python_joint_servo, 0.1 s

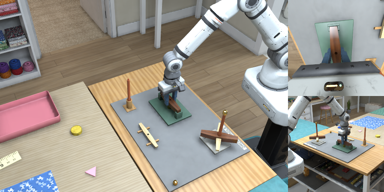R joints 5 36 103 1 42 -105, 590 -49 966, -1 1 -100, 99 16 -1, 29. Torso joints 572. Base. Camera 1058 889 1953, -25 -69 -68, -94 34 0
arm.servo_j([0.095, 0.624, 1.803, 0.009, 0.728, -1.837])
arm.gripper.move(0.029)
torso.move(0.572)
base.move(0.000, 0.000, 0.000)

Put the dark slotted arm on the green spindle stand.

arm.servo_j([0.095, 0.627, 1.802, 0.009, 0.726, -1.837])
arm.gripper.move(0.044)
